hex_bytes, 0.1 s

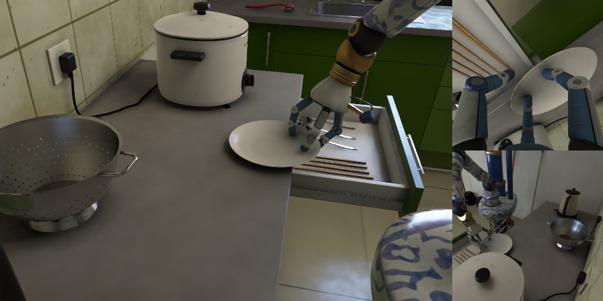R 190 459 782, -38 92 -9, -89 -39 -23, 55, tips 0 -34 147, 31 18 147, -31 18 146. Camera 1259, 1 53 85, 100 -2 0

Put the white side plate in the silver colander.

7FD8038097237FE802AE780081B8007ED7F38008107F7800
